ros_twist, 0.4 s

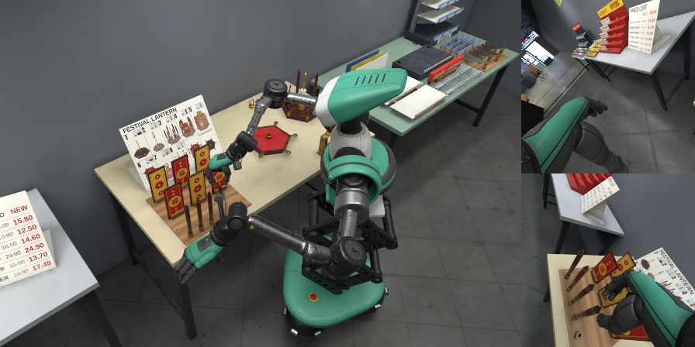R 524 99 215, -1 0 -100, 100 0 -1, 31, tips 15 24 125, 24 70 126, 6 69 126, -10 40 66, -22 39 59. L 494 553 330, 1 0 -100, -89 -45 -1, 96, tips 15 12 123, 21 -106 124, 4 -106 125, -13 -107 122, -28 -104 102. Base. Camera 290 1180 1323, 5 -72 -69, -100 -10 3

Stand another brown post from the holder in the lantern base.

right_twist: {linear: {x: -0.004, y: 0.000, z: -0.085}, angular: {x: 0.00, y: 0.00, z: 0.00}}
right_gripper: {position: 0.029}
right_thumb: {thumb_x: 0.000, thumb_y: 0.006, thumb_z: 0.000}
right_index: {index_x: 0.000, index_y: -0.006, index_z: 0.000}
right_middle: {middle_x: 0.000, middle_y: -0.005, middle_z: 0.000}
right_ring: {ring_x: 0.000, ring_y: 0.000, ring_z: 0.000}
right_little: {little_x: 0.000, little_y: 0.000, little_z: 0.000}
left_twist: {linear: {x: 0.000, y: 0.000, z: 0.000}, angular: {x: 0.00, y: 0.00, z: 0.00}}
left_gripper: {position: 0.096}
left_thumb: {thumb_x: 0.000, thumb_y: 0.000, thumb_z: 0.000}
left_index: {index_x: 0.000, index_y: 0.000, index_z: 0.000}
left_middle: {middle_x: 0.000, middle_y: 0.000, middle_z: 0.000}
left_ring: {ring_x: 0.000, ring_y: 0.000, ring_z: 0.000}
left_little: {little_x: 0.000, little_y: 0.000, little_z: 0.000}
cmd_vel: {linear: {x: 0.000, y: 0.000}, angular: {z: 0.000}}
